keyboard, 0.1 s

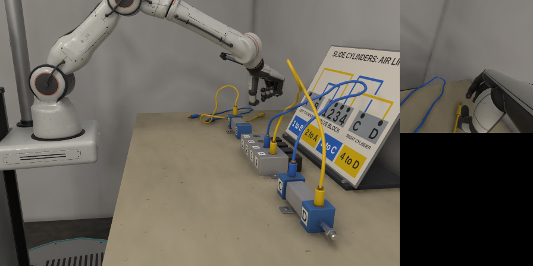R 241 275 1343, 3 97 23, 71 -19 68, 9, tips 25 45 155, 25 89 157, 9 62 105, -14 57 94, -30 56 85. Base. Camera 332, 0 28 96, 100 0 0

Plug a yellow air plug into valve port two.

> a1 f2 i2 e6 j1
